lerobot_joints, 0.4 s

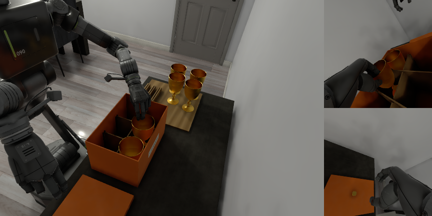R joints 96 57 -85 87 -116 75 -129, 579 -371 334, 0 0 -100, 94 -33 0, 52, tips 15 14 124, 24 80 125, 6 80 125, -10 40 66, -22 39 60. L joints 50 31 -55 94 45 -41 13, 580 45 199, 33 -27 -91, -70 57 -42, 0, tips 15 -42 124, 23 -54 125, 6 -54 126, -10 -43 56, -20 -38 54. Torso joints 377. Base. Camera 887 -503 826, -27 69 -67, 90 43 9
{"right_j1.pos": 95.8, "right_j2.pos": 56.6, "right_j3.pos": -85.3, "right_j4.pos": 87.1, "right_j5.pos": -116.0, "right_j6.pos": 75.5, "right_j7.pos": -128.6, "right_grip.pos": 54, "right_thumb_x.pos": 15.3, "right_thumb_y.pos": 13.5, "right_thumb_z.pos": 124.3, "right_index_x.pos": 23.6, "right_index_y.pos": 80.0, "right_index_z.pos": 125.4, "right_middle_x.pos": 6.1, "right_middle_y.pos": 80.5, "right_middle_z.pos": 125.2, "right_ring_x.pos": -9.7, "right_ring_y.pos": 40.0, "right_ring_z.pos": 66.3, "right_little_x.pos": -21.5, "right_little_y.pos": 39.0, "right_little_z.pos": 59.7, "left_j1.pos": 50.0, "left_j2.pos": 31.4, "left_j3.pos": -54.5, "left_j4.pos": 93.8, "left_j5.pos": 44.5, "left_j6.pos": -40.7, "left_j7.pos": 13.3, "left_grip.pos": 0, "left_thumb_x.pos": 14.5, "left_thumb_y.pos": -41.7, "left_thumb_z.pos": 123.9, "left_index_x.pos": 23.0, "left_index_y.pos": -53.5, "left_index_z.pos": 124.9, "left_middle_x.pos": 5.9, "left_middle_y.pos": -53.6, "left_middle_z.pos": 126.0, "left_ring_x.pos": -9.8, "left_ring_y.pos": -42.7, "left_ring_z.pos": 56.3, "left_little_x.pos": -20.4, "left_little_y.pos": -37.9, "left_little_z.pos": 53.9, "t1.pos": 376.9, "forward.pos": 0.0, "left.pos": 0.0, "turn_left.pos": 0.0}

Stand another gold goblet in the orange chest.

{"right_j1.pos": 95.8, "right_j2.pos": 56.6, "right_j3.pos": -85.3, "right_j4.pos": 87.1, "right_j5.pos": -116.0, "right_j6.pos": 75.4, "right_j7.pos": -128.6, "right_grip.pos": 54, "right_thumb_x.pos": 15.3, "right_thumb_y.pos": 13.9, "right_thumb_z.pos": 124.3, "right_index_x.pos": 23.7, "right_index_y.pos": 79.3, "right_index_z.pos": 125.4, "right_middle_x.pos": 6.0, "right_middle_y.pos": 80.1, "right_middle_z.pos": 125.3, "right_ring_x.pos": -9.7, "right_ring_y.pos": 40.8, "right_ring_z.pos": 66.3, "right_little_x.pos": -20.5, "right_little_y.pos": 39.0, "right_little_z.pos": 59.7, "left_j1.pos": 47.5, "left_j2.pos": 30.9, "left_j3.pos": -55.1, "left_j4.pos": 91.8, "left_j5.pos": 43.1, "left_j6.pos": -37.2, "left_j7.pos": 12.2, "left_grip.pos": 0, "left_thumb_x.pos": 20.5, "left_thumb_y.pos": -79.8, "left_thumb_z.pos": 101.9, "left_index_x.pos": 19.4, "left_index_y.pos": -35.6, "left_index_z.pos": 115.6, "left_middle_x.pos": 4.5, "left_middle_y.pos": -31.6, "left_middle_z.pos": 112.0, "left_ring_x.pos": -10.0, "left_ring_y.pos": -42.0, "left_ring_z.pos": 56.1, "left_little_x.pos": -19.8, "left_little_y.pos": -38.1, "left_little_z.pos": 54.4, "t1.pos": 377.0, "forward.pos": 0.0, "left.pos": 0.0, "turn_left.pos": 0.0}
